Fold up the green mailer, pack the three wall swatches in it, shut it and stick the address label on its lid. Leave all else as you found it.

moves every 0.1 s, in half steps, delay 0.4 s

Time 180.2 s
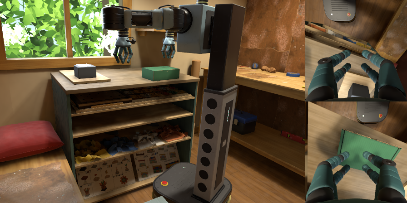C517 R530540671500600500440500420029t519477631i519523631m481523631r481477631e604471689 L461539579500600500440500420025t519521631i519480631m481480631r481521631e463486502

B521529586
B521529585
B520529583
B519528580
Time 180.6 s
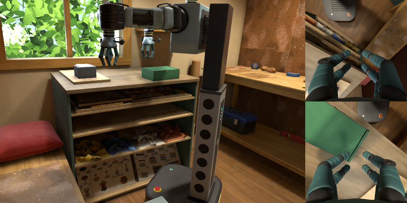C517 R493540652500600500460500408029t519477631i519523631m481523631r481477631e560471687 L447539547500600500460500408025t519521631i519480631m481480631r481521631e467486472

B518526576
B517525572
B516523566
B515520560
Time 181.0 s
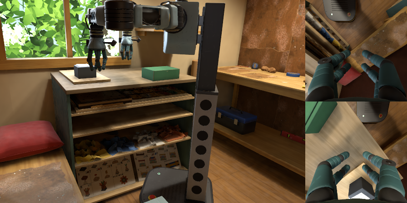C517 R460539624500600500484500401029t519477631i519523631m481523631r481477631e517471674 L442539510500600500484500401025t519521631i519480631m481480631r481521631e479486443

B513517553
B511515545
B510513536
B508510528
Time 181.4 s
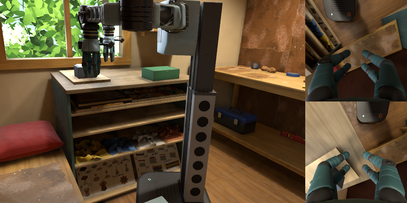C517 R439539593500600500505500400029t519477631i519523631m481523631r481477631e483471655 L444539479500600501505501400025t519521631i519480631m481480631r481521631e495486421

B505506519
B502503510
B504499506
B512495512
